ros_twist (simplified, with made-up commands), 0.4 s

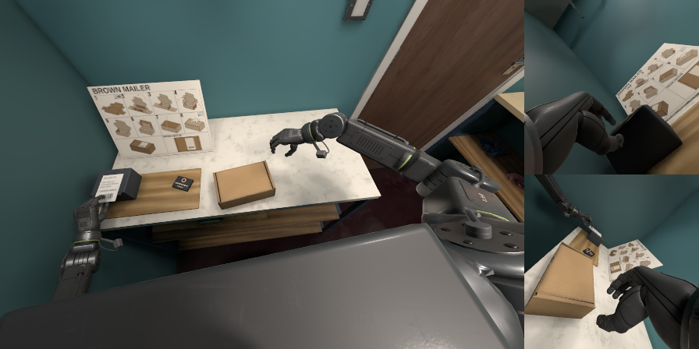R 485 -152 166, 9 22 -97, 38 89 24, 36, tips 12 15 104, 18 63 105, 3 64 105, -11 64 102, -23 66 92. L 454 494 84, 87 4 -49, -49 4 -87, 9, tips 13 -24 103, 13 -54 104, 5 -36 61, -9 -34 55, -18 -33 49. Base. Camera 118 -12 670, 50 -10 -86, -19 -98 0

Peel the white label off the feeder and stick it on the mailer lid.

right_twist: {linear: {x: 0.000, y: 0.000, z: 0.000}, angular: {x: 0.00, y: 0.00, z: 0.00}}
right_gripper: {position: 0.036}
right_thumb: {thumb_x: 0.000, thumb_y: 0.000, thumb_z: 0.000}
right_index: {index_x: 0.000, index_y: 0.000, index_z: 0.000}
right_middle: {middle_x: 0.000, middle_y: 0.000, middle_z: 0.000}
right_ring: {ring_x: 0.000, ring_y: 0.000, ring_z: 0.000}
right_little: {little_x: 0.000, little_y: 0.000, little_z: 0.000}
left_twist: {linear: {x: 0.000, y: 0.001, z: 0.001}, angular: {x: 0.00, y: 0.00, z: 0.00}}
left_gripper: {position: 0.017}
left_thumb: {thumb_x: 0.000, thumb_y: -0.006, thumb_z: 0.000}
left_index: {index_x: 0.001, index_y: 0.003, index_z: 0.000}
left_middle: {middle_x: 0.000, middle_y: 0.000, middle_z: 0.000}
left_ring: {ring_x: 0.000, ring_y: 0.000, ring_z: 0.000}
left_little: {little_x: 0.000, little_y: 0.000, little_z: 0.000}
cmd_vel: {linear: {x: 0.000, y: 0.000}, angular: {z: 0.000}}
